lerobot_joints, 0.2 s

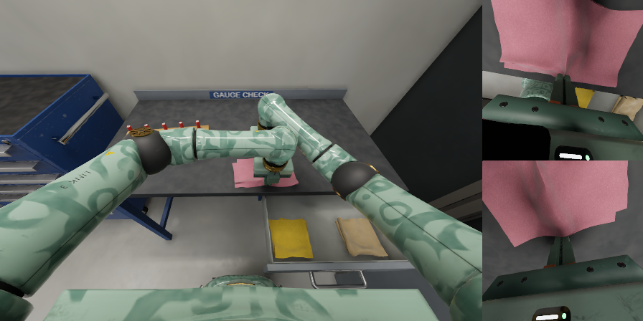R joints 62 7 -48 65 87 -127 -95, 569 -89 856, 0 0 -100, -1 100 0, 2. L joints 81 -5 -94 78 100 -101 116, 440 -94 855, 9 0 -100, -1 -100 0, 2. Torso joints 314. Base. Head 0 52. Camera 151 0 1343, 62 0 -79, 0 -100 0
{"right_j1.pos": 62.5, "right_j2.pos": 6.8, "right_j3.pos": -48.5, "right_j4.pos": 65.4, "right_j5.pos": 86.9, "right_j6.pos": -126.9, "right_j7.pos": -95.5, "right_grip.pos": 2, "left_j1.pos": 80.6, "left_j2.pos": -4.6, "left_j3.pos": -93.7, "left_j4.pos": 78.3, "left_j5.pos": 99.5, "left_j6.pos": -101.0, "left_j7.pos": 115.6, "left_grip.pos": 2, "t1.pos": 314.2, "forward.pos": 0.0, "left.pos": 0.0, "turn_left.pos": 0.0, "pan.pos": -0.1, "tilt.pos": 51.9}

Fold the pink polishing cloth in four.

{"right_j1.pos": 63.4, "right_j2.pos": 6.6, "right_j3.pos": -48.3, "right_j4.pos": 65.5, "right_j5.pos": 88.3, "right_j6.pos": -128.4, "right_j7.pos": -94.4, "right_grip.pos": 0, "left_j1.pos": 81.7, "left_j2.pos": -4.3, "left_j3.pos": -93.4, "left_j4.pos": 78.9, "left_j5.pos": 100.9, "left_j6.pos": -101.8, "left_j7.pos": 116.1, "left_grip.pos": 1, "t1.pos": 314.3, "forward.pos": 0.0, "left.pos": 0.0, "turn_left.pos": 0.0, "pan.pos": -0.1, "tilt.pos": 51.9}
